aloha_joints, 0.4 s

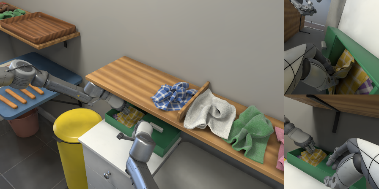R joints 53 58 -79 101 5 -17 101, 689 -121 893, 15 50 -85, 91 26 31, 24, tips 15 30 134, 26 71 135, 7 71 135, -11 44 71. L joints 65 33 -95 51 4 21 31, 830 78 811, 62 -14 -77, 2 99 -16, 0, tips 17 -41 135, 25 -55 136, 9 -53 137, -11 -46 60. Torso joints 724. Base. Camera 162 -572 1637, 62 51 -60, 67 -74 7
[1.138, 0.568, -1.657, 0.886, 0.063, 0.363, 0.537, 0.00, 0.017, -0.041, 0.135, 0.025, -0.055, 0.136, 0.009, -0.053, 0.137, -0.011, -0.046, 0.060, 0.928, 1.009, -1.383, 1.768, 0.091, -0.302, 1.762, 0.24, 0.015, 0.030, 0.134, 0.026, 0.071, 0.135, 0.007, 0.071, 0.135, -0.011, 0.044, 0.071, 0.724, 0.000, 0.000, 0.000]

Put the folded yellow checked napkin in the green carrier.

[1.148, 0.573, -1.677, 0.893, 0.055, 0.352, 0.550, 0.00, 0.020, -0.065, 0.125, 0.022, -0.041, 0.130, 0.005, -0.041, 0.130, -0.011, -0.046, 0.061, 0.928, 1.009, -1.383, 1.768, 0.091, -0.302, 1.762, 0.23, 0.016, 0.030, 0.134, 0.026, 0.071, 0.135, 0.007, 0.071, 0.135, -0.011, 0.044, 0.071, 0.724, 0.000, 0.000, 0.000]
